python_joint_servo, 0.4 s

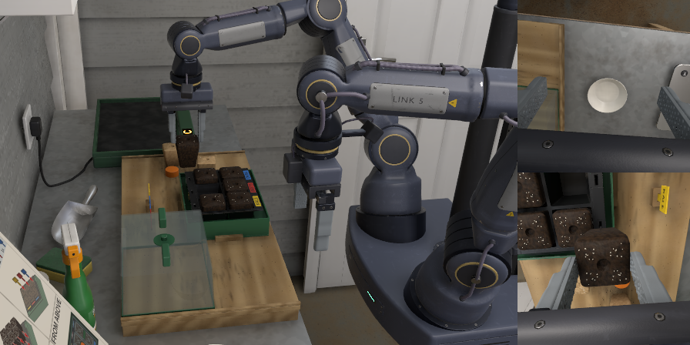R joints 14 26 20 75 -30 82 98, 515 -297 200, 0 -1 -100, 100 0 0, 51. L joints -26 3 -10 93 -19 90 18, 375 215 289, 0 0 -100, 0 100 0, 110. Torso joints 523. Camera 640 1012 822, -19 -86 -48, -98 20 4
right.servo_j([0.251, 0.461, 0.350, 1.310, -0.516, 1.434, 1.714])
right.gripper.move(0.051)
left.servo_j([-0.456, 0.054, -0.167, 1.625, -0.327, 1.569, 0.308])
left.gripper.move(0.110)
torso.move(0.523)

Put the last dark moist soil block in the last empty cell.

right.servo_j([0.176, 0.376, 0.415, 1.503, -0.499, 1.393, 1.908])
right.gripper.move(0.045)
left.servo_j([-0.457, 0.055, -0.167, 1.623, -0.326, 1.569, 0.308])
